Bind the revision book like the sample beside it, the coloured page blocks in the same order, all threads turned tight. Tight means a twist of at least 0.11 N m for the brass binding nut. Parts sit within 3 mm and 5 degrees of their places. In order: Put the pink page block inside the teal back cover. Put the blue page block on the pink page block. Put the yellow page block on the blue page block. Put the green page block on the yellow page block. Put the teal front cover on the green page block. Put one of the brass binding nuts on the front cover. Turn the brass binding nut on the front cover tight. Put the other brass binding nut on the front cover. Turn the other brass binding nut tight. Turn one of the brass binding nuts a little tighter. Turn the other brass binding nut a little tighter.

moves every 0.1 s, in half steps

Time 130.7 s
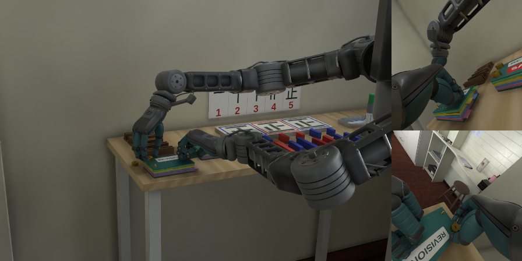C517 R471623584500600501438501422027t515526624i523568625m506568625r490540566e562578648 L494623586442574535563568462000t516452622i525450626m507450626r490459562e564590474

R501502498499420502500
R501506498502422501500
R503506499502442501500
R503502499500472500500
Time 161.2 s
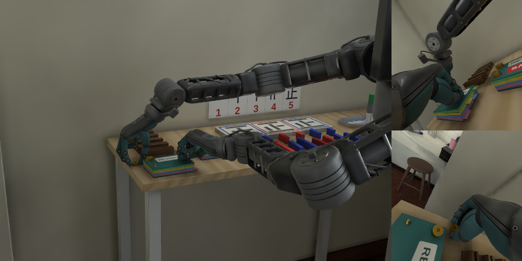C517 R459630592500600500403500477019t515529625i524561626m506565626r490540566e560578645 L494623586442574535563567462000t515452622i525450626m507449626r490459562e564590474

Rt500507498i500497499m500498499
Rt501514496i499494498m500496498r500500498
Rt502521493i498490497m500493497r500500497
R503502499t503521492i498489496m500492496r500500497
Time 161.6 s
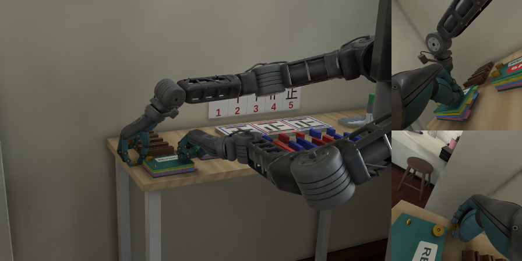C517 R459630592500600500403500478012t514534624i524559625m506562625r490540564e560579645 L494623586442574535563568462000t515451622i525450626m507449626r490459562e564590474

R503490499500498500500t503519493r500500497
R502476501500494500500t503517494r500500497
R502454501500494500500m499493497r500500497
R503442497500494500500t503515495i498490497r500501497e494468511
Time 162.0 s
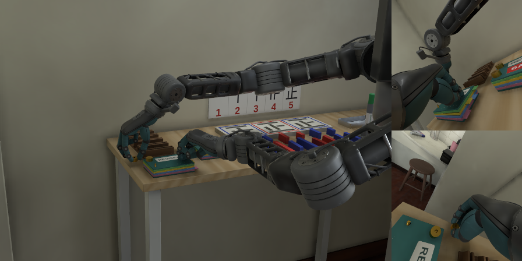C517 R459625592500600500403500475010t514535624i524559625m506561624r490540560e560577646 L494623586442574535563568462000t515452622i525450626m507449626r490459562e564590474

R508444488500476500500i498491497m500494498r500501497e495472509
R516458478500454500500t503514496
R526478466500432500500t502513496m500495498r500501498
R531490457500414500500t502512496i498492497m500496498
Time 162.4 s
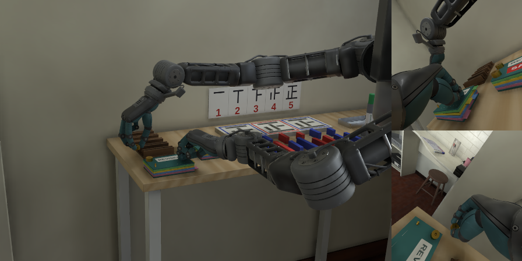C517 R462616587500600500416500446011t514534624i524559625m506561624r490541557e559573647 L494623586442574535563568462000t515452622i525450626m507449626r490459562e564590474

R532498453502406501500t502511497i499493498r500501499
R530500453501406503500t502510497m500497499r500501499
R526504458499416502500t502509497
R523510467500432500500
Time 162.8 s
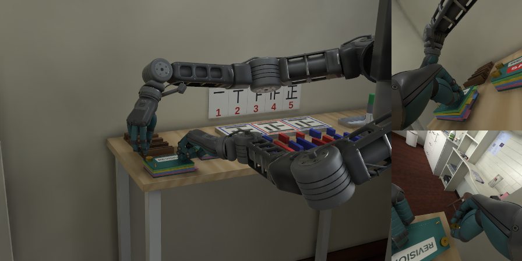C517 R468616578500600499468499405011t514534624i524559626m506561624r490543555e556572635 L494623586442574535563568462000t515452622i525450626m507449626r490459562e564590474

R515512480502458501500t502508498i498494498m500497499
R507514492502482501500
Rt502505499i498495498m500499500
Ri499495498r500500501
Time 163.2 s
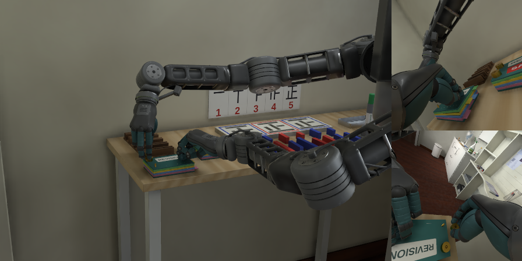C517 R470618575500600500487500401012t515533624i524559625m506561625r490543555e554571627 L494623586442574535563568462000t515452622i525450626m507449626r490459562e564590474

hold
Rr500500502
R504502499
R518508497
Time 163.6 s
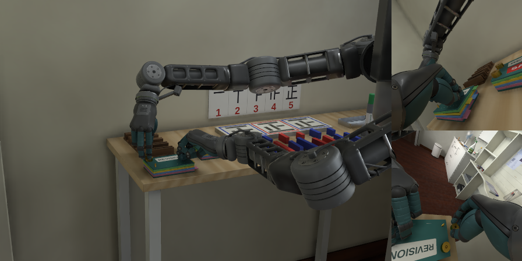C517 R470618575500600500487500401012t515533624i524559625m506561625r490543557e554571628 L494623586442574535563568462000t515452622i525450626m507449626r490459562e564590474

R531516495
R533514496
R525510495
R511506497e504502514
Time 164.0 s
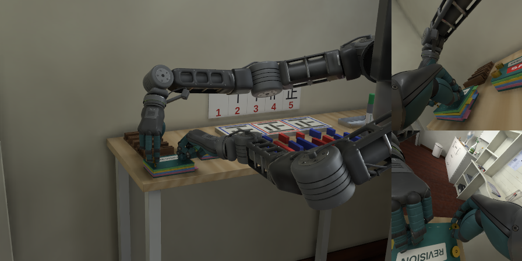C517 R476620574500600500487500401012t515533624i524559625m506561625r490543557e557576635 L494623586442574535563568462000t515452622i525450626m507449626r490459562e564590474

R503508499
R500506500
R503508499
R503508499
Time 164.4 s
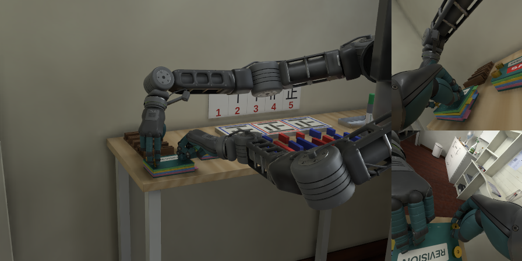C517 R476621574500600500487500401012t515533624i524559625m506561625r490543557e557576635 L494623586442574535563567462000t515452622i525450626m507449626r490459562e564590474

R501508498
R501508498t502508498m500498499r500500499
R503508499t502509498i499495499
R503510499t502510497i499494498
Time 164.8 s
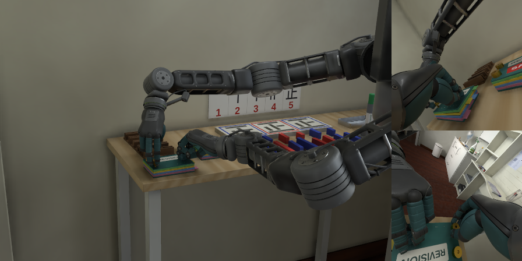C517 R476622574500600500487500401012t515533624i524558625m506561624r490543557e557576635 L494623586442574535563567462000t515452622i525450626m507449626r490459562e564590474

R504514499m500498499
Rr500500499
hold
Rt502512496i498494498m500497499
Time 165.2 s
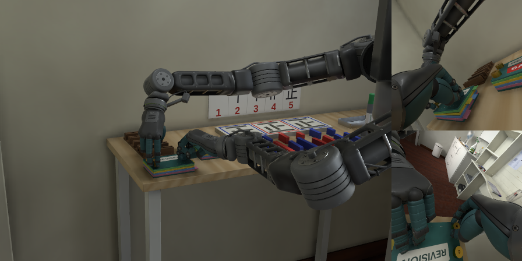C517 R476622574500600500487500401011t515533624i524558625m506561624r490543556e557576635 L494623586442574535563567462000t515452622i525450626m507449626r490459562e564590474

Rt502513496
R502508501t502514496i498493498m500496499
R502510501t502515496
R502510501i499492497
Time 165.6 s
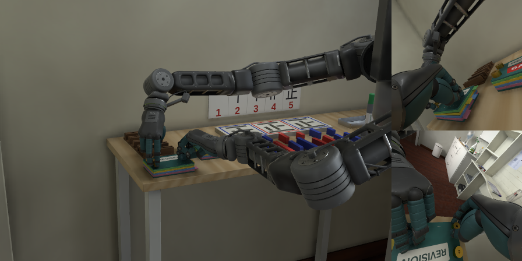C517 R476623574500600500487500401011t515534624i523558625m506561624r490543556e557576635 L494623586442574535563567462000t515452622i525450626m507449626r490459562e564590474

Rt501513496
R500510500t501511497i499493498m500497499
R501510498t501510497i498495498m500498499
R503510497t501509497
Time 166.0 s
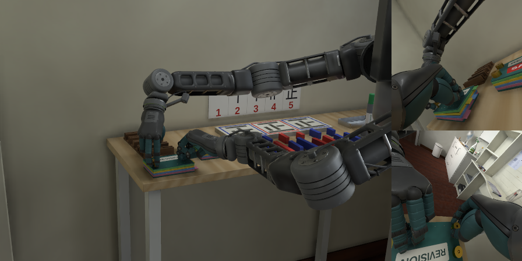C517 R475623574500600500487500401011t515534624i524558625m506561624r490543556e557576634 L494623586442574535563567462000t515452622i525450626m507449626r490459562e564590474

Rt501508498
R506510500t502509498m500498500
Rt503513496i499494498m500497499
R506508502t503514496
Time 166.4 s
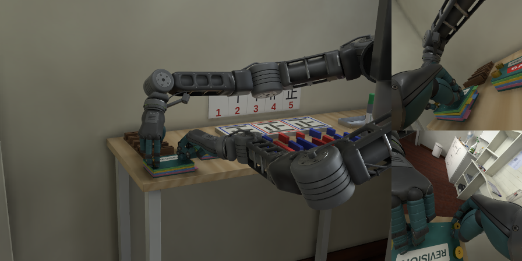C517 R476623574500600500487500401011t514533624i523557624m506561624r490543556e557576635 L494623586442574535563567462000t515452622i525450626m507449626r490459562e564590474

R506508502
R505508504t502512496m500496499
R503508503
R501508503
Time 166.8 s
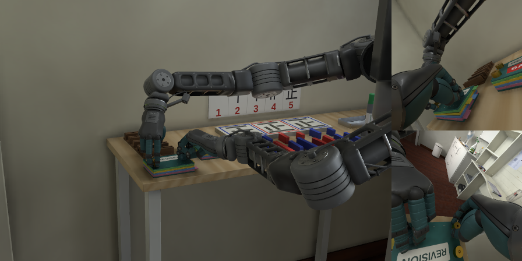C517 R476623574500600500487500401011t514534624i524558625m506562625r490543556e557576635 L494623586442574535563567462000t515452622i525450626m507449626r490459562e564590474

R502504501
R504502499
Rt503513497i498492498m500494498
R503506499t503512496
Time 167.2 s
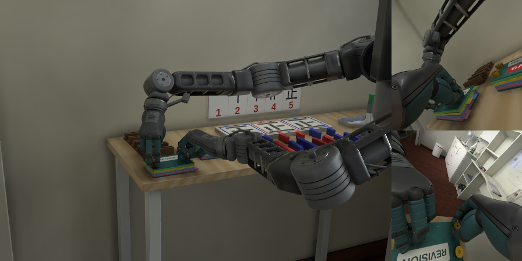C517 R476623574500600500487500401011t514534624i523558625m506562625r490543556e557576635 L494623586442574535563567462000t515452622i525450626m507449626r490459562e564590474

hold
Rt502511497i499494498m500497499
Rt502509498i499495498m500498499
Rt502508498
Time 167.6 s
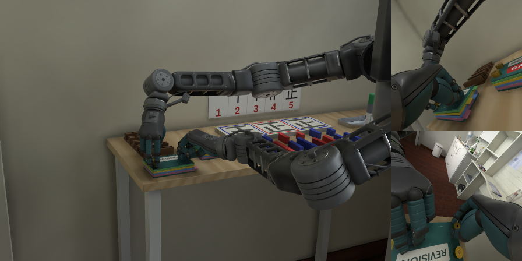C517 R476623574500600500487500401011t515534624i523558625m506561625r490543556e557576635 L494623586442574535563567462000t515452622i525450626m507449626r490459562e564590474

Rt502507498i499496498
R501508503
R501510504t502508498
R501510503t502511497i499494498m500496499
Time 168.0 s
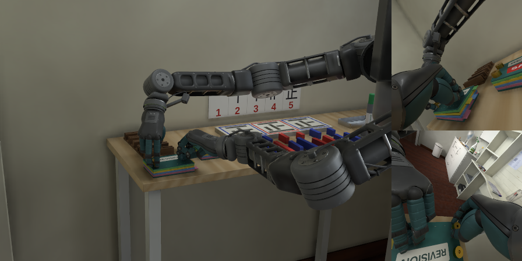C517 R475623574500600500487500401012t515533624i523558625m506561624r490543556e557576634 L494623586442574535563567462000t515452622i525450626m507449626r490459562e564590474

R500510500t501513496i499492498
R501508498t501514495m500495498
R503508497t501513496
R505508497t502512496m500496498
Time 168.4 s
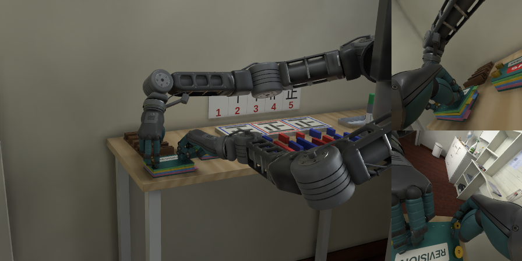C517 R475623574500600500487500401010t514534624i524557625m506561624r490543556e556576634 L494623586442574535563567462000t515452622i525450626m507449626r490459562e564590474

R509508499t502511497i498494498m500497499
R508508501
R508508502t502510497i499495498
R505508504
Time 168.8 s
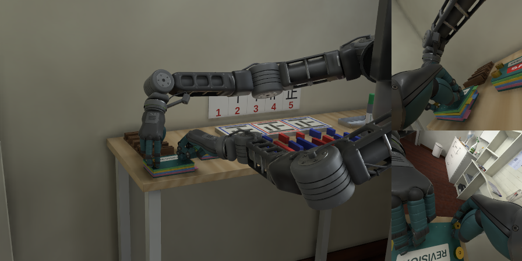C517 R476623573500600500487500401011t514534624i523557625m506561624r490543556e557577635 L494623586442574535563567462000t515452622i525450626m507449626r490459562e564590474

R504508506
R503508505t503510497i499494497
R499506504t503511497i498492497m500495498
R499502502t503512497m500494498
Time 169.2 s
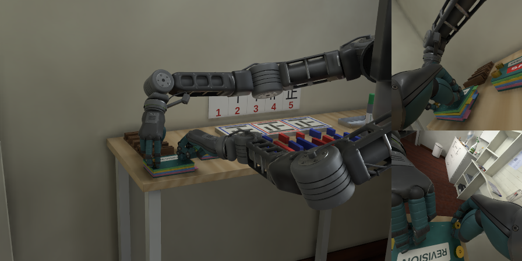C517 R476623574500600500487500401011t515535624i524558624m506562624r490543556e557577635 L494623586442574535563567462000t515451622i525450626m507449626r490459562e564590474

R503500499t503515495i498490496m500493497
hold
R503504499i498491497m500494498
Rt502514496
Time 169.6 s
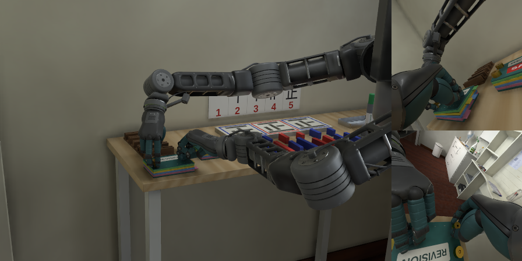C517 R476623574500600500487500401010t515534624i524558624m506561624r490543556e557577634 L494623586442574535563567462000t515452622i525450626m507449626r490459562e564590474

hold
Rt502512496i498492497m500495498
Rt502511496i498493497
Rt502509497i499494498m501497499
R502500501
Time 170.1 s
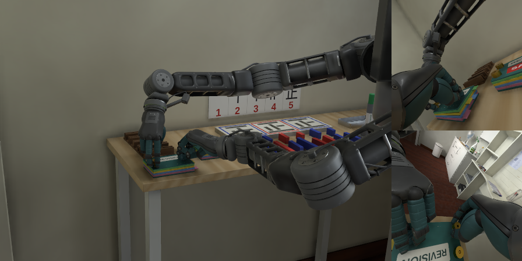C517 R476623574500600500487500401011t514534624i523558625m506561624r490543556e557577634 L494623586442574535563567462000t515452622i525450626m507449626r490459562e564590474

R504498501t502512496i499493497m500496498
R506498502t502513496i498492497m500495498
R506500502
R504500501t502514496i498492497m500494498
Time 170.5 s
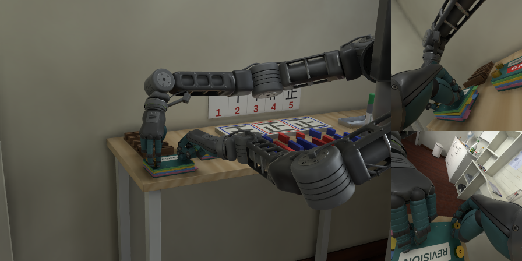C517 R476623574500600500487500401011t514534624i524558625m506562624r490543556e557577635 L494623586442574535563568462000t515452622i525450626m507449626r490459562e564590474

hold
hold
Rt503513496
Rt502512497m500495498
